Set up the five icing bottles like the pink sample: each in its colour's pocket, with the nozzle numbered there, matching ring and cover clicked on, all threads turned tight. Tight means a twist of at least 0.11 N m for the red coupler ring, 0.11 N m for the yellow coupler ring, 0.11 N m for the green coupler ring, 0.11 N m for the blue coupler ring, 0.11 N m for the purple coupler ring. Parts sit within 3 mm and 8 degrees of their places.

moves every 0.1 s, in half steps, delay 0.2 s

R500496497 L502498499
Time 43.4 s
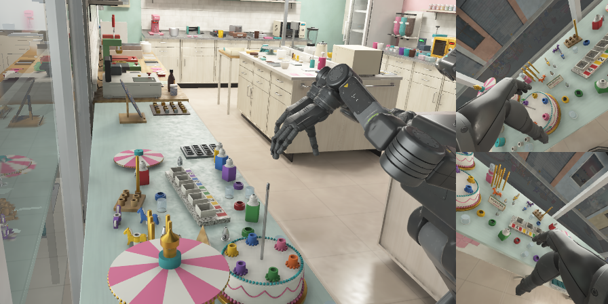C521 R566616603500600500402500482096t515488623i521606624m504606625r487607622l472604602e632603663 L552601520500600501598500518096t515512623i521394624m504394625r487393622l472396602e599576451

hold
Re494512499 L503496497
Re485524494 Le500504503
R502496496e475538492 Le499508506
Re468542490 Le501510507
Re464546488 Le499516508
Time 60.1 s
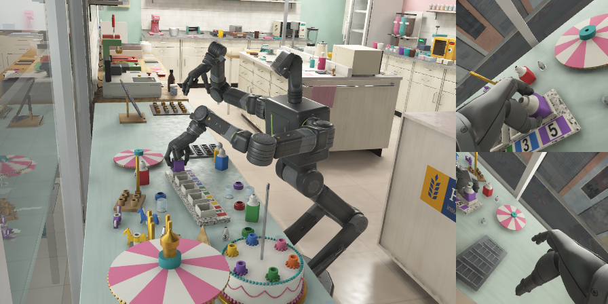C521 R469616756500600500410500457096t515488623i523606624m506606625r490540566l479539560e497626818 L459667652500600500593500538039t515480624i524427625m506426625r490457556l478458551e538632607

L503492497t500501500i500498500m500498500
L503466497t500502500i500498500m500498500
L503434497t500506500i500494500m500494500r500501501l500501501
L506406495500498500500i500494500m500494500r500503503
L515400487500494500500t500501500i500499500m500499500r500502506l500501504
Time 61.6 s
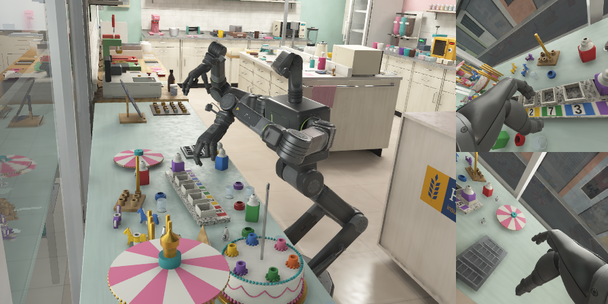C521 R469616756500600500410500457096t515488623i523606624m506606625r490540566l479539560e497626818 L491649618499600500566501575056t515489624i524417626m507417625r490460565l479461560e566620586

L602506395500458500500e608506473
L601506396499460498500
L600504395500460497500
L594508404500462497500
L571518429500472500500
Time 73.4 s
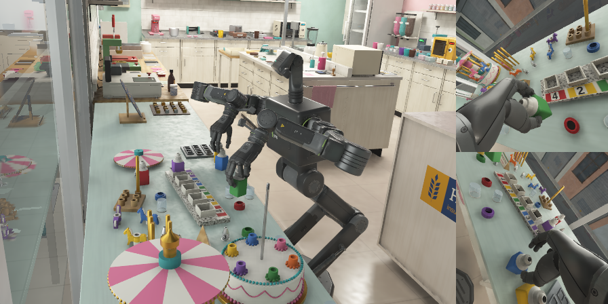C521 R502661686500600501437501422051t515515624i523581625m506581625r490540566l479539559e473619770 L518651580500600500573500568039t515480624i524427626m506426626r490458556l478459551e609624577

R500532503t500504500i500495500m500495500
Rm500495500
Rt500504500i500495500m500495500
Rt500501500i500499500m500499500
R503500503t500507499i500498499m500498499r500500498l500500499
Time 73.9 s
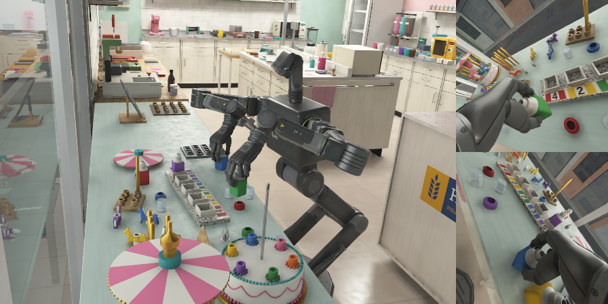C521 R502672686500600501437501422042t515519624i523576625m506575625r490540566l479539560e473627771 L518651580500600500573500568039t515480624i524427626m506426626r490458556l478459551e609624577

Rt501513497i500495499m500495498r500500497l501500497
Rt501515497i499494499m500494498r500500497
Ri499493499m500493498r500500497l501501497
R498494501r500500497
R495468494500502500500r500500497l500500498
R485436481500506500500r500500497l500500498e502458483
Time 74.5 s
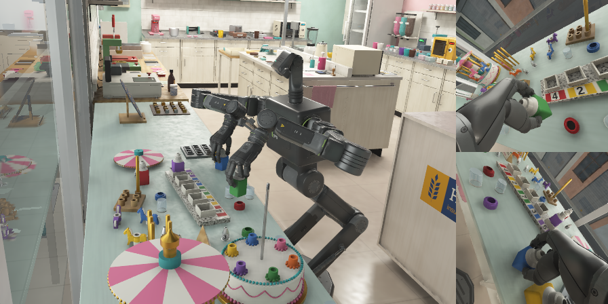C521 R503672686500600501437501422039t515521624i523575625m506575625r490540563l479539556e473627770 L518651580500600500573500568039t515480624i524427626m506426626r490458556l478459551e609624577

R466416450498514501500e503442456
R447414420498522501500r500501497l500501498
R432434395500528500500 Lt502486497i498508498r500499500l500499500
R424458386500530500500
R419480383500532500500r500501499l500501498
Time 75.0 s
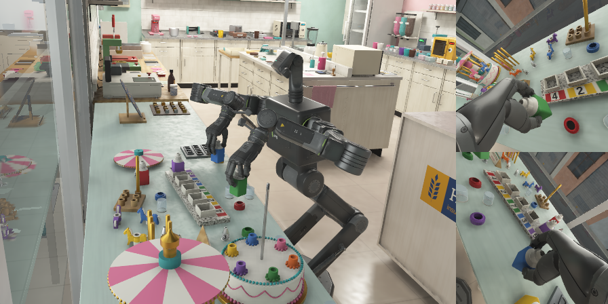C521 R496658677500600500431500428039t515521624i523575625m506574625r490540559l479540553e473618763 L518650580500600500573500568039t515480624i524427626m506426626r490458556l478459551e610624577

R419494383498532501500e521494390
R419506383498532501500e528498389
R424516389498532501500r499501499e535504388
R439522413498526501500
R456524438497518503500
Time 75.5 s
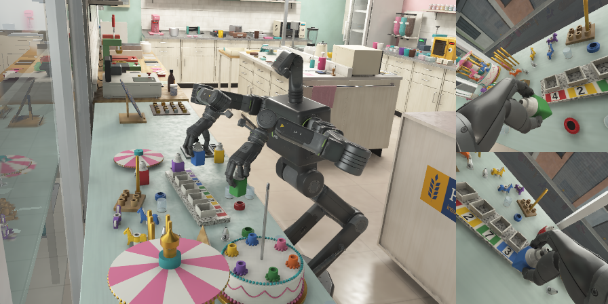C521 R476653647501600501414502449039t515521624i523575625m506574625r490542557l478541551e477614736 L518651580500600500573500568039t516480624i523427625m506427625r490457556l478458551e609624577

R477514469
hold
hold
R501498504
Lt500485497i500507499
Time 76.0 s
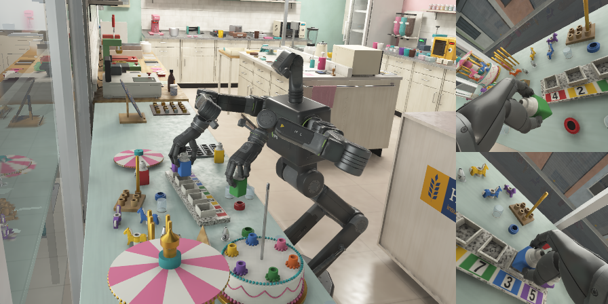C521 R467658633501600500408501460039t515521624i523575625m506574625r490542556l478541551e482617722 L518651580500600500573500568039t516480624i523427625m506427625r490457556l478458551e609624577

R498500504 L501490502
R498502507500498500500 L501474502
R498504510 L500460503
R501508507500498500500 L500458503
R501512504 L501470504
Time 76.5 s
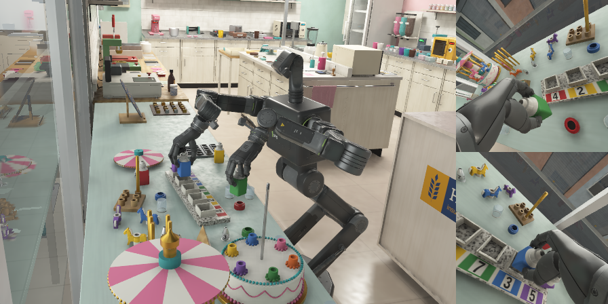C521 R466658633500600500408500460039t515521624i523575625m506574625r490542556l478541551e482617723 L518649580500600500573500568039t515480624i524427625m506427625r490457556l478458551e609623577

R501518502
R501520502
R501524502 L501496502
R501524504
R501520504
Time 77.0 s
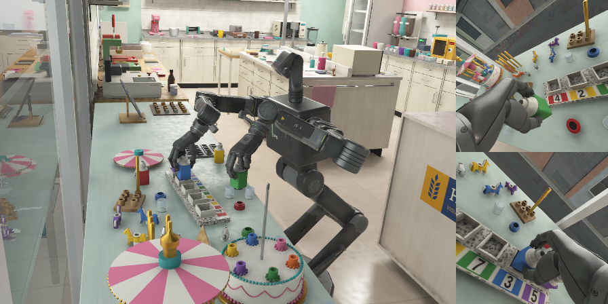C521 R466663634500600500409500459039t515521624i523575625m506574625r490542556l478541551e481619723 L518644580500600500573500568039t515480624i524427625m506427625r490457556l478458551e608622577

R501512504t500507499i500497500m500496500
R501506502t499500500i500499500m500499500
Rt500499500i500501500m500501500
Rt500499500i500502500m500502500
R501484504t500499500i500503500m500503500
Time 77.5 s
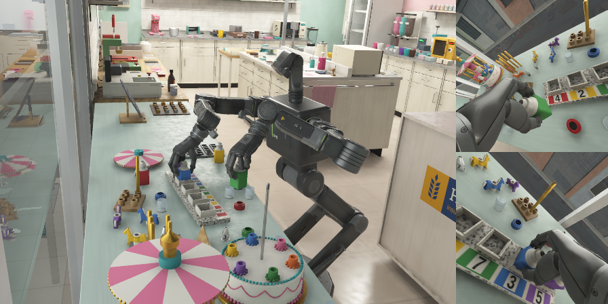C521 R466667634500600500409500459040t515520624i523575625m507575625r490542556l478541551e480622724 L518643580500600500573500568039t515480624i524427625m506427625r490457556l478458551e608622577

R501456504t500498500i500503500m500503500e505472496
R501424504t500494500i500505500m500505500r500500503l500499503 Le502496499
R506402508t500494500r500499504
R526408525t500495500i500503500m500503500r501497504l501498506
R557440557r500499505l501499504
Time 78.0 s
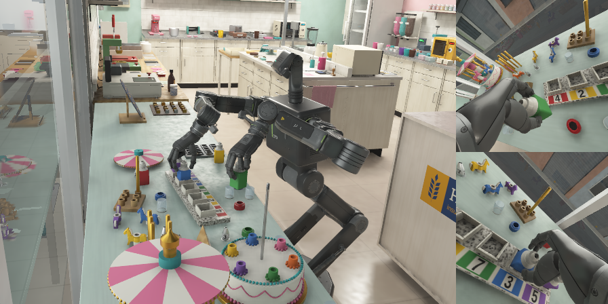C521 R466660634500600500409500459048t515516624i524579625m507579625r490542557l478541551e481618724 L517644580500600500573500568039t515480624i524427625m506427625r490457556l478458551e608622577

R582472583i500501500m500501500r500500504l500500503
R593488597t500499500r500501503l500500502e480484563
R598496600502498499500r500500502
R598500600r500500502l501500501e489482550
R600498599m500501500l501500501e502452550
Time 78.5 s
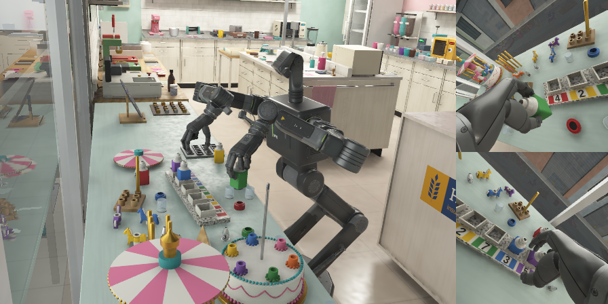C521 R480647647500600500409500459056t515511624i524582625m507582625r490541564l478540558e479610733 L518644580500600500573500568039t515480624i524427625m506427625r490457556l478458551e608622577

R596498597r500500501e511438545 Lt499486497
R584504586e518436537
R559520563502500499500l500500501e512462521
R534520534e506482508
hold
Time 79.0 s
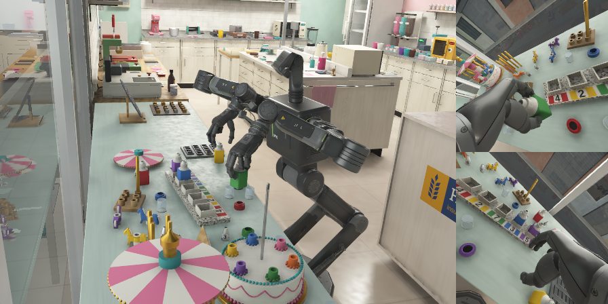C521 R503648671500600500409500458057t515511624i524583625m507583625r490540566l479539559e479600745 L518644580500600500573500568039t514480624i524427625m506427625r490457556l478458551e608622577

R505504506
Lt502485497
hold
hold
hold
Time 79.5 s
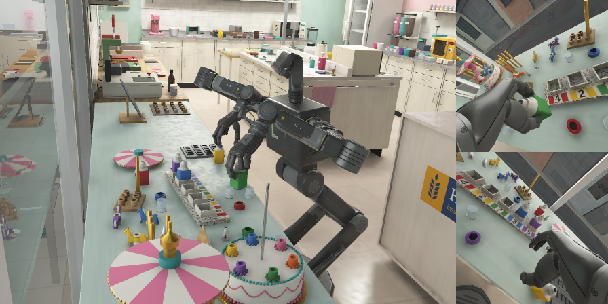C521 R508651675500600501409500458057t515511624i524583625m507583625r490540566l479539560e480597746 L517644580500600500573500568039t514480624i524427625m506427625r490457556l478458551e608622577

B500500496
B500499484
B501499466
B501498450
B501497438
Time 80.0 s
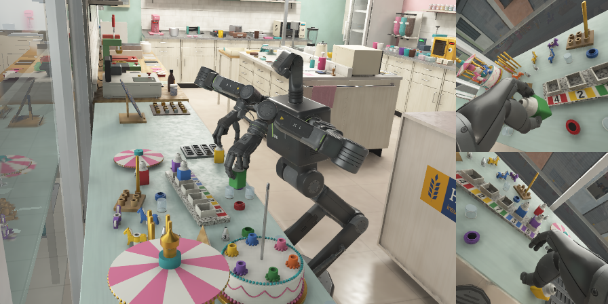C521 R507651676500600501408500460057t515511624i524583625m507583625r490540566l479539560e481597748 L515644581500600500574500567039t515480624i524427625m506427625r490457556l478458551e605622577

B501496432
B501496431
B501497437
B500498449
B500499463
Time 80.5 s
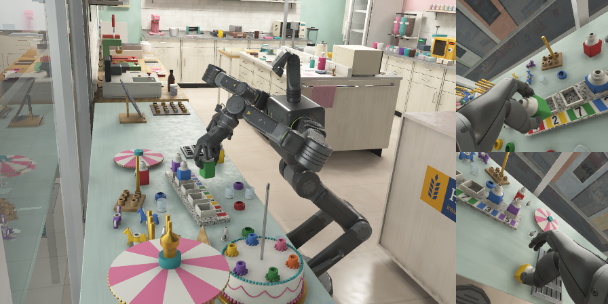C521 R500651696501600500402501481057t515511624i524583625m507583625r490540566l479539560e490597772 L487644601500600500587500549039t515480624i524427625m506427625r490457556l478458551e574622578

B500499481
hold
hold
hold
hold
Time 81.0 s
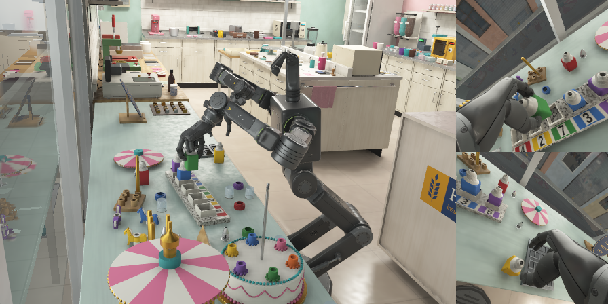C521 R498651706500600500400500492057t515511624i524583625m507583625r490540566l479539560e497597783 L475643614500600500592500539039t515480624i524427625m506427625r490457556l478458551e559622580

R503520503 L499512506500504500500
R503536503498500501500 L498530507500506500500
R503532503 L499550506
R501512502 L500558503
L503560503
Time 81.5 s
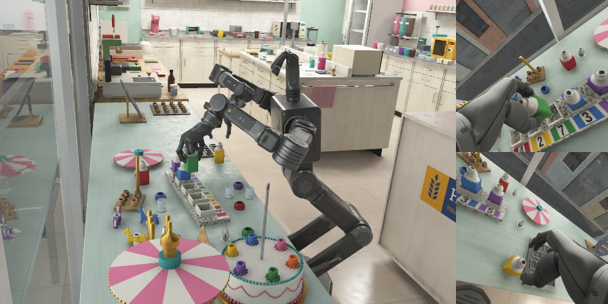C521 R498654706500600500400500492057t515511624i524583625m507583625r490540566l479539560e496599783 L475646614500600500593500537039t515480624i524427625m506427625r490457556l478458551e559623580

L503552503
L503540503
L501530502
L501524502
L501522502
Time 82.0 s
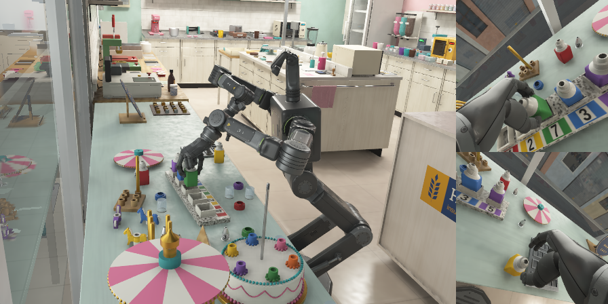C521 R498656706500600500400500492057t515511624i524583625m507583625r490540566l479539560e495600782 L474660614500600500593500537039t515480624i524427625m506427625r490457556l478458551e562627579

L503520503
L503518503t501489498i500505499m500505498
L503510503t500496500i500502500m500502500
Lt500501500i500499500m500499500
Lt500501500i500499500m500499500
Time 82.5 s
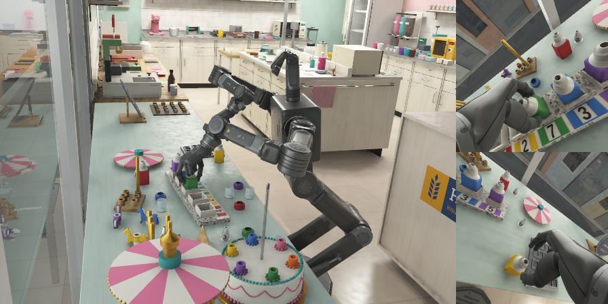C521 R498656706500600500400500492057t515511624i524583625m507583625r490540566l479539560e495600782 L474667614500600500593500537039t515480624i524427625m506426625r490457556l478458551e563629579

L501494504t500502500i500498500m500498500
L501470504t500502500i500498500m500498500
L500440503t500505500i500495500m500494500r500501501l500501501
L498412501t500506500i500494500m500494500r500503503l500500503e485474504
L488404507t500501500i500498500m500499500r500502506l500501504e474468509
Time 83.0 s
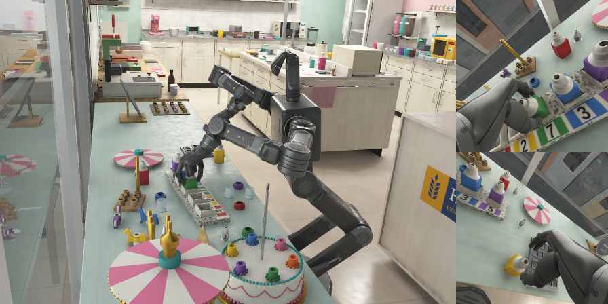C521 R498656706500600500400500492057t515511624i524583625m507583625r490540566l479539560e495600782 L474666614500600501593500537044t515483624i524424626m506424626r490457556l478458551e562628579

L454426523498498501500t500503500i500497500m500498500l501502506e440466521
L414454540498494501500r500500503l501502503
L386482553499492498500m500497500r500500502l500500502
L377492555500490500500r500500502l500500502
L378498554500490500500r500500502
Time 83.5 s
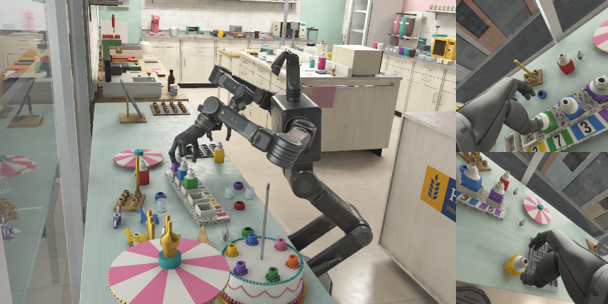C521 R498656706500600500400500492057t515511624i524583625m507583625r490540566l479539560e495600782 L466648618500600500592500538056t514489624i524418626m506418626r490460562l478460557e551621583

L386500550500490503500r500500502
L414510540r500500502l501501501e430490560
L448520525498496501500e461498537
L478516511
L493508504500498503500
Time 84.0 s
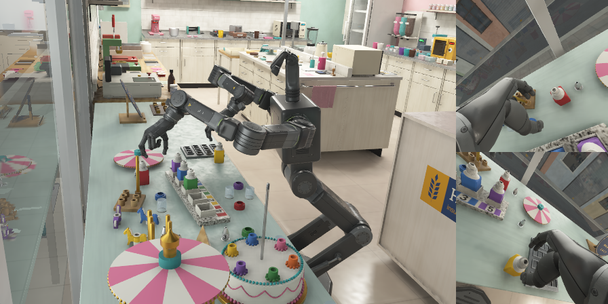C521 R498656706500600500400500492057t515511624i524583625m507583625r490540566l479539560e495600782 L438648630501600500589499545058t515489624i524417626m506417626r490460565l478461559e525618600

hold
hold
L503496503
hold
hold
hold
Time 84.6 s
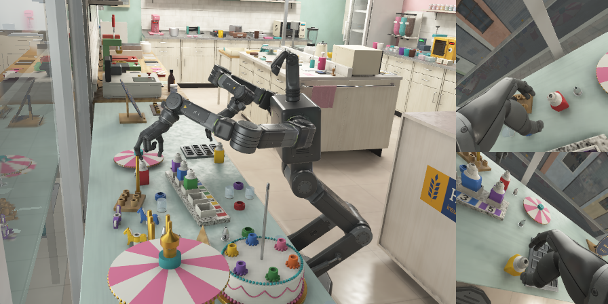C521 R498656706500600500400500492057t515511624i524583625m507583625r490540566l479539560e495600782 L434651631500600500589500546058t514489624i524417626m506417626r490460566l479461560e523618602

L503494503
hold
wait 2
R505524503t500502500i500498500m500498500
R507550502500502500500t500505500l500500499 L501498502
R507568502t500502500i500498500l500499500
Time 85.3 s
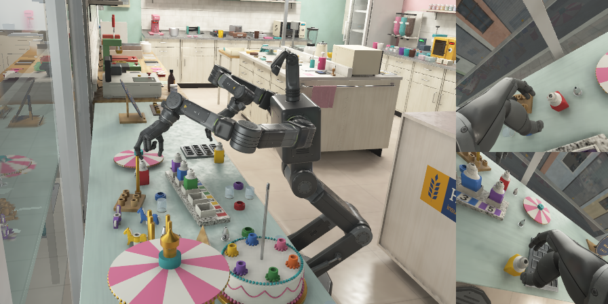C521 R498656706500600500400500492057t515511624i524583625m507583625r490540566l479539560e495600782 L434650631500600500589500546058t514489624i524417626m506417626r490460566l479461560e523618602

R504564502t500505500i500495500m500495500
R504550502t500504500i500495500
R504532502t500504500i500495500m500495500l501500500
R503514503t500504500i500495500m500495500 L503496503
Ri500495500m500495500
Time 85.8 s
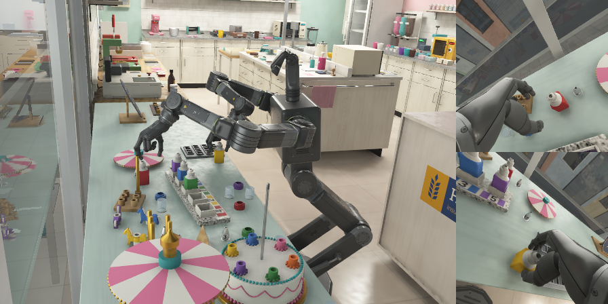C521 R499670706500600500400500493046t515516624i524577625m507578625r490540566l478538560e492608779 L434651631500600500589500546058t514489624i524417626m506417626r490460566l479461560e523618602

Rt500499500i500501500m500495500
Rt500505500i500499500m500499500
Rt501511498i500496499m500498499r500500497l500500498
Rt501516497i499493499m499495498
Rr500500497l501500497
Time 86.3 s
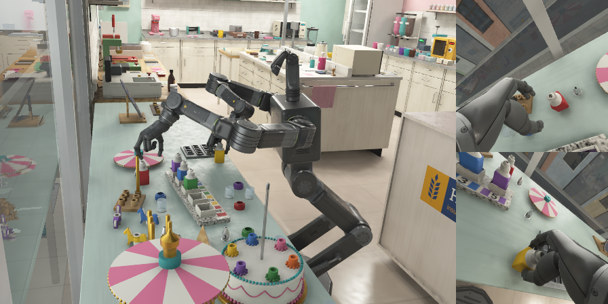C521 R499672706500600500400500492042t515517624i524574625m507573625r490540566l479539560e492609779 L434650631500600500589500546058t514489624i524417626m506417626r490460566l479461560e523618602

R501494502t501514497i499492498m500492498r500500497l501501497 L498498504
R500468503i500492499r500500497e505478506 L478500521
R496440508r500500497l500500498e515462519 L458506537
R476420530498498501500r500500497l500500498 L455520540
R452420555500496500500 L469530528
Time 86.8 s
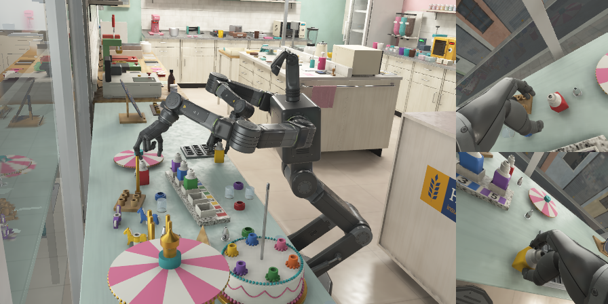C521 R499670706500600500400500493039t515520624i524573625m507573625r490540561l479540555e492608779 L433651632500600500589500546058t514489624i524417626m506417626r490460566l479461560e522618603

R431430577500496500500r500501498l500501498 L486522514
R422444588500494500500
R414456594500494500500 L501498502
R411466597500494500500r499501498l500501499e548528606
R411470597500494503500e549526591
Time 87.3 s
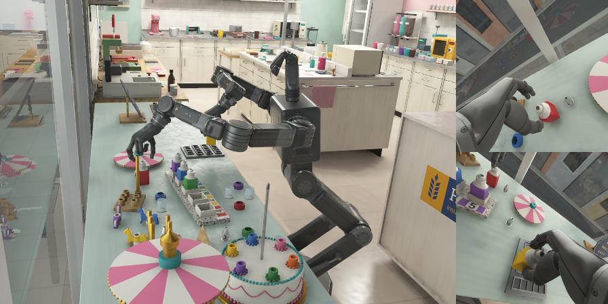C521 R486653720500600500401500489039t515520624i524573625m507573625r490541558l479540552e499603801 L426656638500600500589500546058t514489624i524417626m506417626r490460566l479461560e516620610

R411472597500494503500e547526576
R412470598501494502500r500502499l500501499e544522562
R412472598500494500500
R413470595501494502500
R413470595501494502500
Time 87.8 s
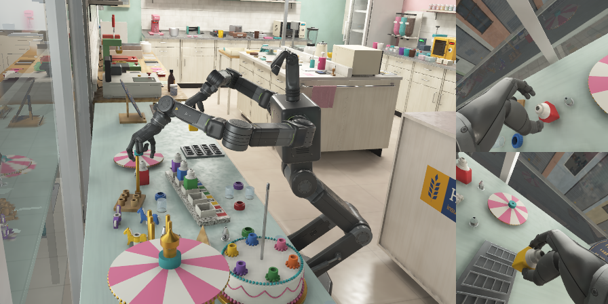C521 R464646744500600500401500484039t515520624i524573625m507573625r490542556l478541551e511610823 L426656638500600500589500546058t514489624i524417626m506417626r490460566l479461560e516620610

R416470593501494502500
R419472587498494501500
R435478572500494503500e501502502
R452482552e497498497
R478488526e497498497
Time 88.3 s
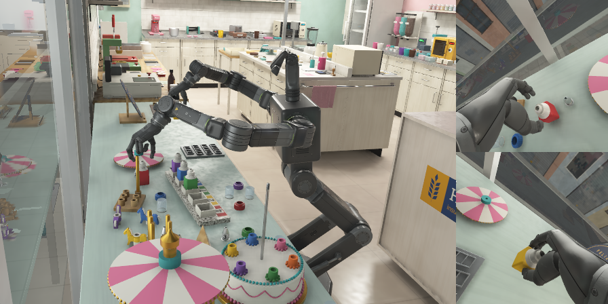C521 R442639767501600500402501479039t515520624i524573625m507573625r490543555l478542551e516614829 L425656638500600500589500546058t514489624i524417626m506417626r490460566l479461560e516620610

R494494508e497498497
L503496497
hold
hold
hold
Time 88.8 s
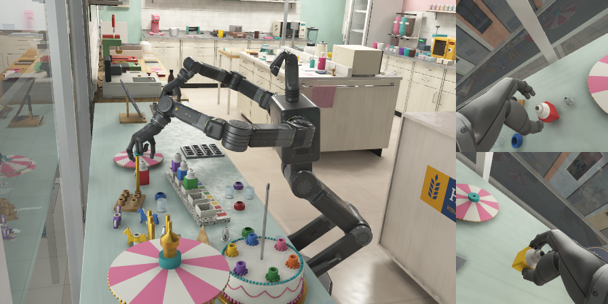C521 R435638775500600500402500478039t515520624i524573625m507573625r490543555l478542551e516614829 L425656638500600500589500546058t514489624i524417626m506417626r490460566l479461560e516620610

hold
R503496495 L502500496
hold
hold
hold
L502524499500506500500t501498500i500501500m500502500
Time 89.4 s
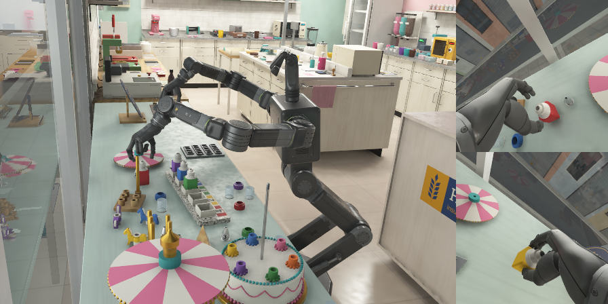C521 R436638774500600500402500478039t515520624i524573625m507573625r490543555l478542551e516614829 L425656638500600500589500546058t514489624i524417626m506417626r490460566l479461560e516621610

L500550500500512500500t501496500
L502568499t501492499i500504499m500504499r500499498l500499498
L502564499500504500500t500496500i500504500m500505500r500499500l500499500e505526493
L503550500t500496500i500505500m500505500r500500501
L503530500t499497500i500505500m500505500l500501501
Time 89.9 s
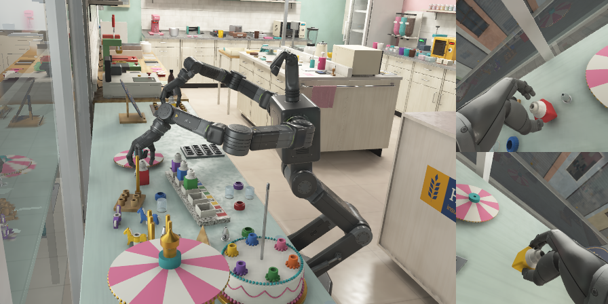C521 R436638774500600500402500478039t515520624i524573625m507573625r490543555l478542551e516614829 L425664638500600500591500541052t515485624i524419625m506419625r490460565l479461559e517625608

L503514500t500497500i500505500m500505500
Lt500497500i500505500m500505500
R502496499 Lt500499500i500501500m500501500
Lt501493499i500502500m500502499r500500498l501499498
Lt501487498i499504499m500504498r500500497
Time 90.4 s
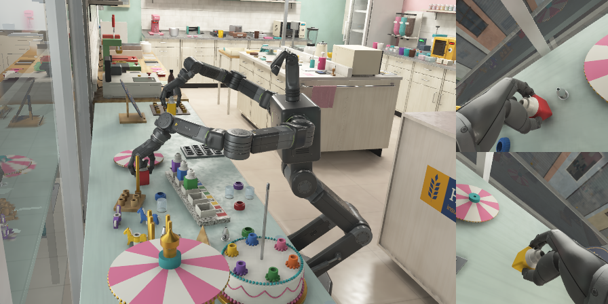C521 R436638774500600500402500478039t515520624i524573625m507573625r490543555l478542551e516613829 L425672638500600500591500541041t515482624i524426625m506426625r490460566l478461560e517628608

Lt501485497i499505499m500506498r500500497l501500497
Lt501485498i499507499m500507499r500500497l501500497
L503494497r500500497
L509468492r500500497l500500498
L520436481m500507498r500500497l500500498
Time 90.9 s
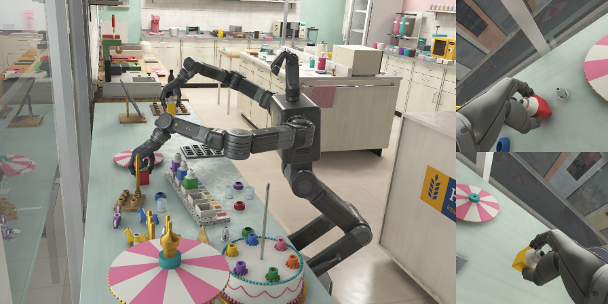C521 R436638774500600500402500478039t515520624i524573625m507573625r490543555l478542551e516613829 L425672638500600500591500541039t515480624i523426625m506426625r490460562l479461556e517628608

L545410457
L573408432r500499497l500499498
L594422412500502500500e584472426
L603440405
L605456401t500486497r500499499l500499498
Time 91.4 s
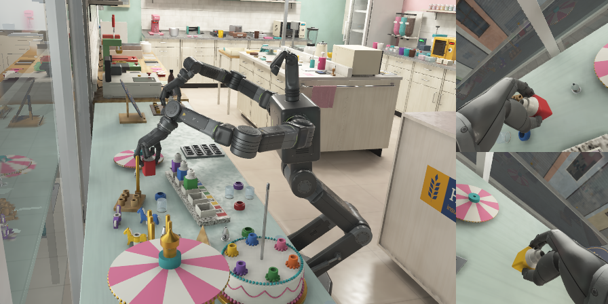C521 R436638774500600500402500478039t515520624i524573625m507573625r490543555l478542551e516613829 L435656628500600500591500541039t515480625i523426625m507426625r490460558l479460553e524623601

L606466399
L608478398502502499500
L611490398r499499499l500499500
L609506400
L608522401
